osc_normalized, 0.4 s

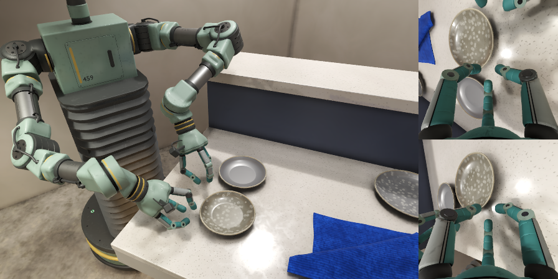R 664 32 58, 19 65 -74, -20 -71 -68, 30, tips 0 -23 146, 20 11 147, -20 11 147. L 588 138 69, 53 5 -84, -35 -90 -27, 30, tips 0 23 146, 20 -12 147, -20 -12 147. Camera 1131 -164 653, -70 42 -58, 53 85 -3

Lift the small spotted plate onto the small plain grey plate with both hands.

[0.000, 0.000, 0.000, 0.000, 0.000, 0.000, 0.58, 0.000, 0.000, 0.000, 0.000, 0.000, 0.000, 0.000, 0.000, 0.000, 0.006, -0.002, -0.006, -0.006, 0.005, -0.023, 0.58, 0.000, 0.000, 0.000, 0.000, 0.000, 0.000, 0.000, 0.000, 0.000]
